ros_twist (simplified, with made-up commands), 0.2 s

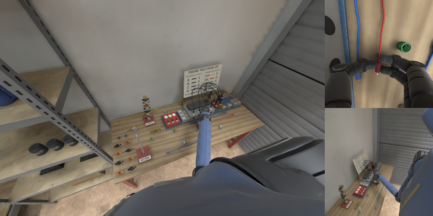R 587 -590 11, 0 -1 -100, -100 -3 0, 4, tips 0 -15 157, 15 11 159, -15 13 159. Base. Camera 128 -33 1011, 62 -21 -75, -33 -94 0

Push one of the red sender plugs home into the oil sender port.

twist: {linear: {x: -0.018, y: 0.026, z: 0.169}, angular: {x: -0.23, y: -0.15, z: 0.32}}
gripper: {position: 0.000}
thumb: {thumb_x: 0.000, thumb_y: 0.000, thumb_z: 0.000}
index: {index_x: 0.000, index_y: 0.000, index_z: 0.000}
middle: {middle_x: 0.000, middle_y: 0.000, middle_z: 0.000}
cmd_vel: {linear: {x: 0.000, y: 0.000}, angular: {z: 0.00}}
